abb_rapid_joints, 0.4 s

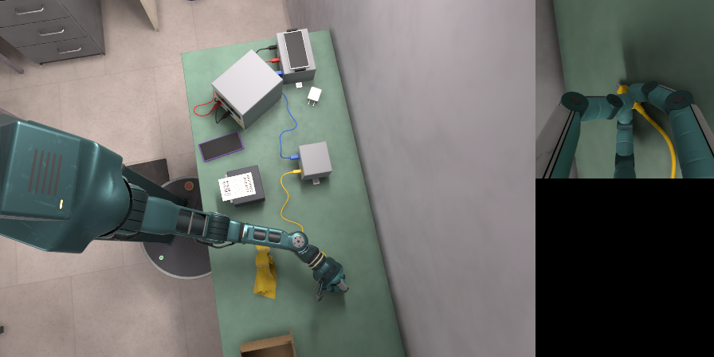R joints -10 22 62 88 34 95, 688 -19 18, 66 -30 -69, -63 28 -72, 1, tips 0 2 142, 11 6 151, -11 6 151. Torso joints 657. Base. Camera 414 23 1253, -6 18 -98, 95 32 0
MoveAbsJ [-9.6,22.2,61.8,87.9,33.9,94.9], vmax, fine, tool0;
g_MoveTo 1.3;
Set_thumb [0.0,1.9,142.3];
Set_index [10.7,6.2,150.8];
Set_middle [-10.8,6.3,150.6];
Set_torso [657.0];
Set_base [0.0,0.0,0.0];

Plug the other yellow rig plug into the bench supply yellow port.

MoveAbsJ [-9.7,21.2,67.4,95.1,34.1,86.3], vmax, fine, tool0;
g_MoveTo 34.2;
Set_thumb [0.0,12.0,135.3];
Set_index [-28.3,-14.8,110.8];
Set_middle [28.2,-14.7,111.6];
Set_base [0.1,0.0,0.0];
